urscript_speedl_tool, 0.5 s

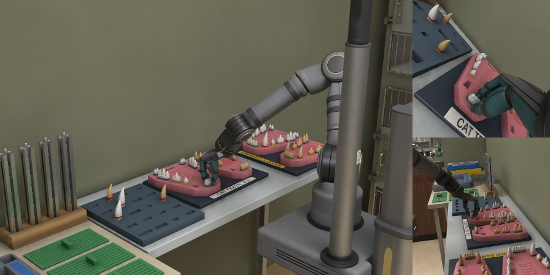R 11 755 1687, 1 100 0, -72 1 70, 10, tips 12 27 105, 18 49 106, 4 50 106. Base. Camera 1605, 0 34 94, 100 0 0

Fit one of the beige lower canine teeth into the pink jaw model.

speedl(in_tool([0.013, 0.004, -0.037, 0.00, 0.00, 0.00]), a=5)
rq_move(149)
set_thumb([-0.001, -0.027, 0.001])
set_index([0.000, 0.029, 0.000])
set_middle([0.000, 0.026, 0.000])
set_base([0.000, 0.000, 0.000])
